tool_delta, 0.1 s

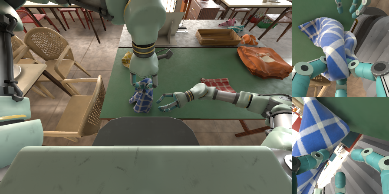R 85 512 252, -92 31 -23, 28 13 -95, 40, tips 0 -28 147, 24 14 147, -24 14 146. L -6 310 246, 0 100 0, 82 0 -58, 2, tips 0 10 143, 7 -3 141, -8 -3 142. Base. Head 0 58. Camera 1389, 0 85 53, 100 0 0

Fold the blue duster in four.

R497500499501500501500i500500500m500500500 L500500500500500497519t500479486i473514477m527514477 B500500500 E499499
